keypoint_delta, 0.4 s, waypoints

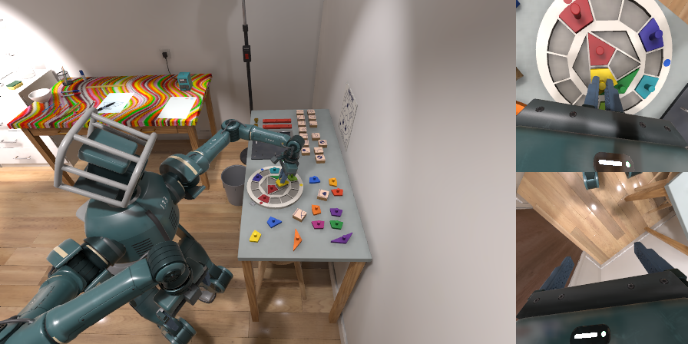R -196 685 250, 0 100 0, 53 0 85, 110. L 72 912 880, -27 96 -4, -22 -2 97, 12. Base. Camera 967, -3 70 71, 100 4 0

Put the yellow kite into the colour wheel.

R500500500 L499507500503500488498500511 B500500500
